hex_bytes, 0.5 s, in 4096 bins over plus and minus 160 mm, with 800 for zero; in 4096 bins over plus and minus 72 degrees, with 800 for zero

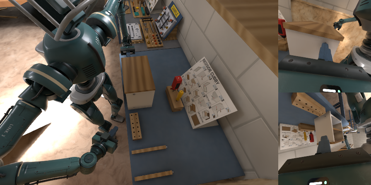R -118 675 196, 36 51 78, -92 6 39, 0. L -69 676 718, 15 0 -99, -99 0 -15, 0. Base. Camera 1712, 1 85 53, 100 -1 0

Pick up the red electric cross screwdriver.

800800800800800800FEF8017FD694800800800FEE800800800
